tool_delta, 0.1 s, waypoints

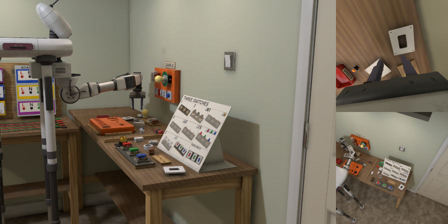R -214 422 2585, 0 100 -1, 98 0 18, 49. Base. Camera 1348, 0 17 99, 100 -1 0

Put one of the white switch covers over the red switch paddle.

R524535500500500495500 B500500500
